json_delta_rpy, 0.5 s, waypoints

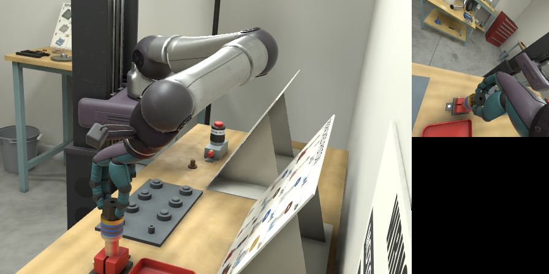R 117 -498 137, -1 -2 -100, -80 60 -1, 27, tips 14 23 124, 24 65 126, 5 66 125, -10 42 56, -22 41 51. Base. Camera 355 -1195 536, -11 93 -34, 99 15 8

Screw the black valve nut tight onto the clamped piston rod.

{"arm": {"position": {"x": 0.3, "y": 1.6, "z": -0.1}, "rotation": {"roll": 1.2, "pitch": -0.2, "yaw": -23.1}, "grip": 0.13, "thumb": {"thumb_x": 3.2, "thumb_y": 12.8, "thumb_z": -3.0}, "index": {"index_x": -1.0, "index_y": -9.2, "index_z": -3.0}, "middle": {"middle_x": 1.0, "middle_y": -5.2, "middle_z": -2.0}, "ring": {"ring_x": -0.2, "ring_y": 0.2, "ring_z": -0.3}, "little": {"little_x": 0.0, "little_y": 1.0, "little_z": -1.0}}, "base": {"forward": 0.1, "left": -0.1, "turn_left": 0.0}}
